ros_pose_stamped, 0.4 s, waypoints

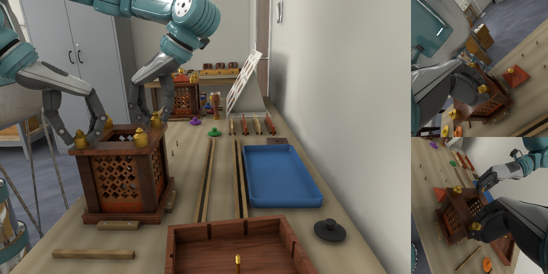R 317 -51 1000, 0 0 -100, 88 48 0, 21, tips 16 28 125, 25 65 126, 6 64 125. L 430 61 1000, 0 1 -100, 100 -2 0, 21, tips 15 -29 124, 25 -64 125, 6 -65 125. Base. Camera 590 -494 1153, -9 94 -34, 100 8 -5
right_pose: {position: {x: 0.3175, y: -0.0513, z: 1.0003}, orientation: {x: 0.509, y: 0.861, z: 0.001, w: 0.000}}
right_gripper: {position: 0.0208}
right_thumb: {thumb_x: 0.0155, thumb_y: 0.0282, thumb_z: 0.1247}
right_index: {index_x: 0.0248, index_y: 0.0646, index_z: 0.1257}
right_middle: {middle_x: 0.0063, middle_y: 0.0635, middle_z: 0.1253}
left_pose: {position: {x: 0.4305, y: 0.0611, z: 1.0004}, orientation: {x: -0.714, y: -0.700, z: -0.002, w: 0.002}}
left_gripper: {position: 0.0208}
left_thumb: {thumb_x: 0.0154, thumb_y: -0.0288, thumb_z: 0.1243}
left_index: {index_x: 0.0249, index_y: -0.0645, index_z: 0.1254}
left_middle: {middle_x: 0.0056, middle_y: -0.0647, middle_z: 0.1254}
base: {forward: 0.0000, left: 0.0000, turn_left: 0.000}

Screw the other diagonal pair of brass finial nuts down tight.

right_pose: {position: {x: 0.3171, y: -0.0514, z: 0.9988}, orientation: {x: 0.109, y: 0.994, z: -0.002, w: -0.002}}
right_gripper: {position: 0.0273}
right_thumb: {thumb_x: 0.0145, thumb_y: 0.0252, thumb_z: 0.1247}
right_index: {index_x: 0.0248, index_y: 0.0676, index_z: 0.1257}
right_middle: {middle_x: 0.0063, middle_y: 0.0675, middle_z: 0.1253}
left_pose: {position: {x: 0.4297, y: 0.0617, z: 0.9984}, orientation: {x: -0.363, y: -0.932, z: -0.004, w: 0.003}}
left_gripper: {position: 0.0272}
left_thumb: {thumb_x: 0.0155, thumb_y: -0.0253, thumb_z: 0.1244}
left_index: {index_x: 0.0249, index_y: -0.0675, index_z: 0.1255}
left_middle: {middle_x: 0.0056, middle_y: -0.0677, middle_z: 0.1254}
base: {forward: -0.0001, left: 0.0002, turn_left: 0.000}
